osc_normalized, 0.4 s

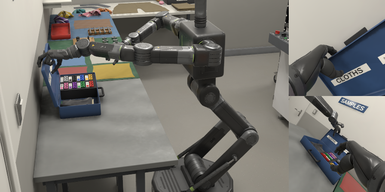R 461 -229 1012, 54 39 -74, 60 43 67, 44, tips 15 17 125, 24 76 125, 6 76 125, -10 40 66, -21 39 59. L 814 17 1092, 58 0 -81, -81 0 -58, 57, tips 15 -11 125, 23 -83 125, 7 -83 126, -10 -41 67, -21 -39 59. Base. Camera 673 1883 1808, -17 -88 -44, -98 19 -1

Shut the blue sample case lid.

[0.004, -0.001, -0.002, 0.000, 0.000, 0.000, 0.09, 0.000, 0.000, 0.000, 0.000, 0.000, 0.000, 0.000, 0.000, 0.000, 0.000, 0.000, 0.000, 0.000, 0.000, 0.000, -0.028, 0.003, 0.016, 0.001, -0.014, 0.001, 0.08, 0.000, -0.050, 0.000, 0.000, 0.064, 0.000, 0.000, 0.032, 0.000, 0.000, 0.000, 0.000, 0.000, 0.000, 0.000, 0.000, 0.000, 0.000]
